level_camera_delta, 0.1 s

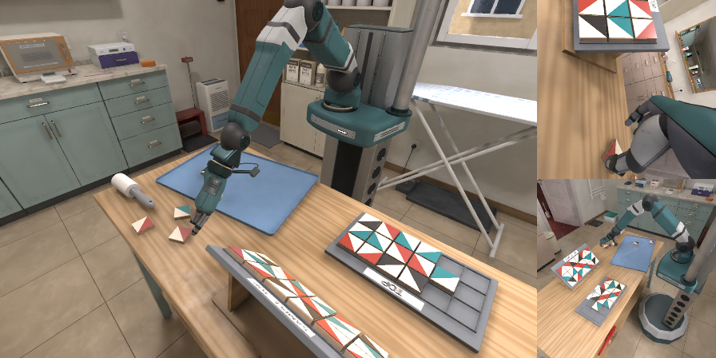R -181 484 495, -42 90 11, -21 2 -98, 40, tips 15 10 124, 15 85 125, 6 44 74. Base. Camera 554, 0 58 82, 100 1 0

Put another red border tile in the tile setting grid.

R448502507498508501500t500500500i500500500m500500500 B500500500
